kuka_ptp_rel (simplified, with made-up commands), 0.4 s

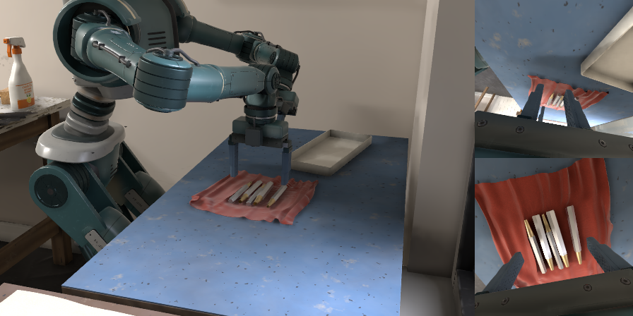R joints 81 52 -94 119 -100 83 -8, 385 -194 50, 0 0 -100, 97 -26 0, 106. L joints 68 37 -80 109 94 -63 -39, 380 8 75, -14 -57 -81, 97 -24 -1, 34. Torso joints 319. Base. Camera 502 -1342 475, -13 94 -32, 99 15 1

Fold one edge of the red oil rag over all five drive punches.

R: PTP_REL {A1 -0.96, A2 0.03, A3 -0.48, A4 -0.39, A5 -1.12, A6 -0.93, A7 -0.18}
R: GRIP(102.9)
